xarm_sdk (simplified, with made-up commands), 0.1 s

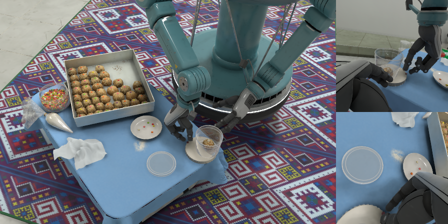R 428 -83 34, 3 45 -89, -6 -89 -45, 1, tips 15 35 124, 16 59 125, 6 44 75. L 318 -11 39, 12 -76 -63, -99 -16 1, 92, tips 15 6 125, 21 -101 125, 4 -100 125. Camera 1102 39 851, -67 -18 -72, -28 96 2
right.set_servo_cartesian([428.0, -83.5, 34.4, -153.0, -0.1, -4.1])
right.set_gripper_position(8)
right.move_thumb(14.8, 35.2, 124.5)
right.move_index(15.7, 58.5, 125.2)
right.move_middle(6.4, 43.8, 74.6)
left.set_servo_cartesian([318.2, -11.1, 38.8, 179.5, -50.6, -80.6])
left.set_gripper_position(815)
left.move_thumb(15.4, 6.5, 124.6)
left.move_index(21.3, -100.8, 125.2)
left.move_middle(3.7, -100.3, 125.4)

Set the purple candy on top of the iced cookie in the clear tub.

right.set_servo_cartesian([428.3, -82.6, 32.5, -153.0, -0.1, -4.0])
right.set_gripper_position(11)
right.move_thumb(14.7, 34.9, 124.5)
right.move_index(15.2, 58.9, 125.2)
right.move_middle(6.3, 43.6, 74.7)
left.set_servo_cartesian([318.2, -11.1, 38.7, 179.5, -50.6, -80.6])
left.set_gripper_position(812)
left.move_thumb(15.4, 6.4, 124.6)
left.move_index(21.2, -100.2, 125.3)
left.move_middle(3.8, -100.0, 125.4)
